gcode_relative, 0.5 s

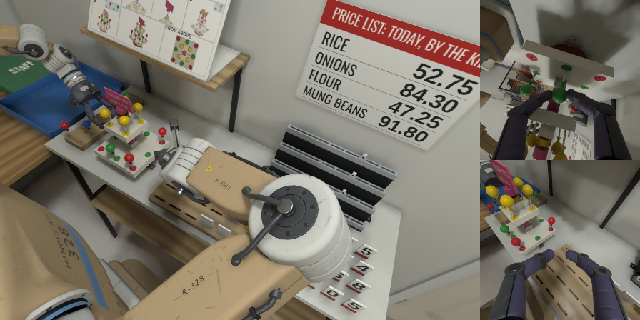R 412 4 1071, 45 62 -64, 81 -59 0, 17, tips 0 -17 146, 0 17 146. L 396 300 975, 6 -76 -65, 91 31 -28, 19, tips 0 18 146, 0 -19 147. Base. Camera 118 -365 1617, 55 32 -77, 62 -78 12

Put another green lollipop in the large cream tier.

T1 G91 G1 X0.0 Y0.0 Z0.0 A0.0 B0.0 C0.0 S17.3
T2 G91 G1 X-0.2 Y1.9 Z2.1 A0.0 B0.0 C0.0 S24.3
T2 M100 (thumb) 0.0 12.0 3.5
T2 M100 (index) 0.0 -17.0 5.2
